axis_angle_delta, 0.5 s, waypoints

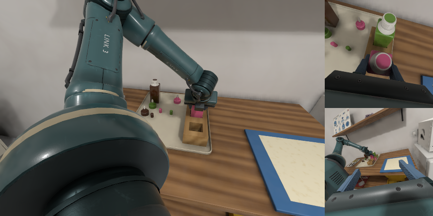R 337 -281 289, 36 93 -7, 93 -37 -7, 110. L 451 460 90, 41 47 -78, 76 -65 0, 48. Base. Head 61 34. Camera 71 78 427, 40 73 -56, 88 -48 0

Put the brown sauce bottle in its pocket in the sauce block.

right position: 0.0 0.0 0.0
left position: -0.1 0.0 0.2; rotation: -0.88 0.47 0.05 0.5; gripper: 6.2
base: 0.0 0.0 0.0
